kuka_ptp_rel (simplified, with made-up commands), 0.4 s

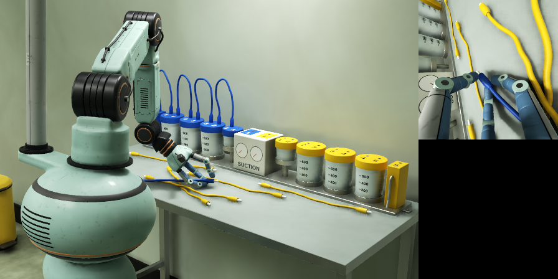R joints -31 58 111 -87 52 -1, 459 63 22, 42 -64 -64, -23 61 -76, 22, tips 0 -29 147, 12 7 147, -12 7 147. Torso joints 315. Base. Camera -921 -1147 676, 73 63 -27, 66 -76 0

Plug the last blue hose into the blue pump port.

PTP_REL {A1 -0.47, A2 1.20, A3 9.09, A4 -22.30, A5 7.65, A6 36.97}
GRIP(4.9)
SET_thumb({thumb_x 0.0, thumb_y 6.4, thumb_z -1.4})
SET_index({index_x -4.5, index_y -2.6, index_z -2.5})
SET_middle({middle_x 4.6, middle_y -2.5, middle_z -2.4})
